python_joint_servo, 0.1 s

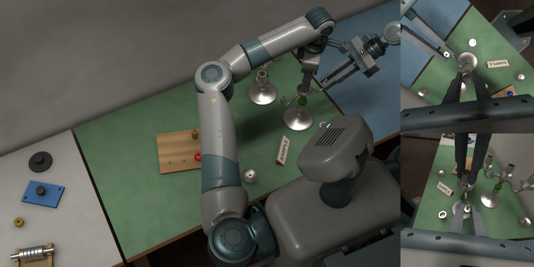R joints 93 78 -96 110 -46 59 -66, 518 -310 152, 9 76 -64, 99 -12 0, 17. L joints 98 -13 -81 75 96 -99 -38, 514 -227 196, 0 0 -100, -79 61 0, 29. Torso joints 684. Base. Camera -280 407 1388, 53 -17 -83, -38 -92 -5
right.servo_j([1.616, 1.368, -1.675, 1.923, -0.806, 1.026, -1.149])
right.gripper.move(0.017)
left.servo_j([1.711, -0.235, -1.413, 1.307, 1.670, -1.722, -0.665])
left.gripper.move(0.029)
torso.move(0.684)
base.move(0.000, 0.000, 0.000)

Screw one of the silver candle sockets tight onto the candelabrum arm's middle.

right.servo_j([1.617, 1.368, -1.675, 1.924, -0.809, 1.027, -1.145])
right.gripper.move(0.000)
left.servo_j([1.693, -0.236, -1.394, 1.311, 1.646, -1.741, -1.298])
left.gripper.move(0.000)
